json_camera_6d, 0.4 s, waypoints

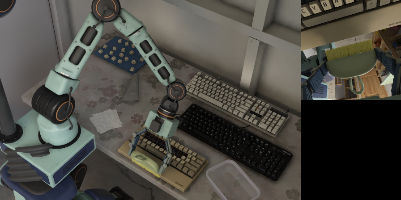R -16 217 1555, -36 90 24, 80 43 -42, 120. Base. Camera 1332, 0 -70 -71
{"arm": {"position": [-0.016, 0.217, 1.555], "rotation": [0.478, -0.040, 0.877, 0.799, 0.434, -0.416], "gripper": 0.120}, "base": [0.000, 0.000, 0.000]}

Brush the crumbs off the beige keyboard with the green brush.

{"arm": {"position": [-0.030, 0.213, 1.524], "rotation": [0.561, -0.310, 0.767, 0.801, 0.437, -0.409], "gripper": 0.108}, "base": [0.000, 0.000, 0.000]}
